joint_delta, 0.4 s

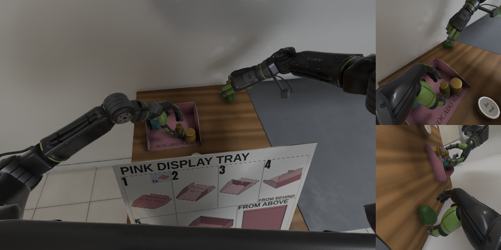R joints 91 31 -123 56 -15 50 44, 620 -169 70, 48 20 -85, -39 92 -1, 76, tips 15 1 124, 24 92 125, 7 92 125, -10 40 66, -21 39 60. L joints 35 42 -49 116 50 -58 47, 435 59 70, -15 -44 -88, -95 32 0, 46, tips 15 -16 124, 24 -77 125, 6 -77 125, -10 -40 66, -21 -39 59. Torso joints 457. Base. Head 2 56. Camera 95 2 574, 56 2 -83, 3 -100 0

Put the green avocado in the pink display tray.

R418423533336514555448486t500508500i500494500m500494500r500500500l500500500 L539590563515648480436526t500513500i500487500m500487500r500500499l500500500 B500500500
